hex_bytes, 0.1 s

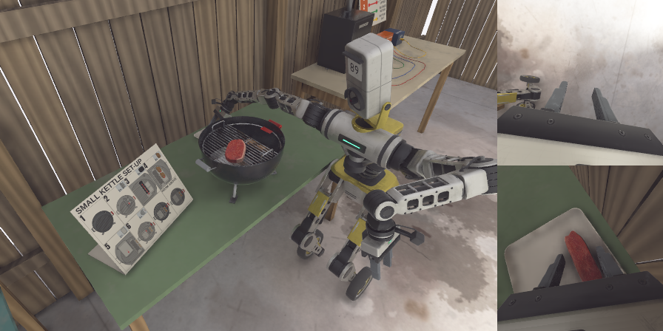R -204 1001 1529, -56 76 -32, -49 0 87, 59. L 360 764 477, 21 95 -23, -74 0 -67, 47. Base. Camera 1773, 0 64 77, 100 0 0

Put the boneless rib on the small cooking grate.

7ED803815800800800758800800800800800800917800800800
